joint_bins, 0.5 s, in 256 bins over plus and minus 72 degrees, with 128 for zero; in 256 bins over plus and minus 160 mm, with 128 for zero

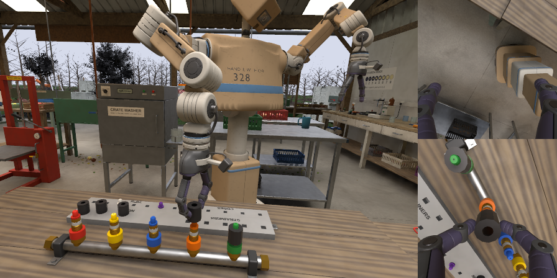R joints 94 39 -131 73 -54 13 -172, 436 -403 1003, 0 0 -100, 49 -87 0, 29, tips 0 -23 146, 0 23 146. L joints -16 144 19 126 -51 36 -114, 303 360 1261, 0 0 -100, 0 -100 0, 126, tips 0 75 146, 0 -74 147. Torso joints 702. Base. Camera 848 -580 1275, -87 44 -23, 44 90 4

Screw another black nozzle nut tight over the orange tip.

122 126 128 122 133 128 127 30 128 128 128 128 128 128 128 128 128 128 128 128 128 255 128 128 128 128 128 128 128 128 128 128
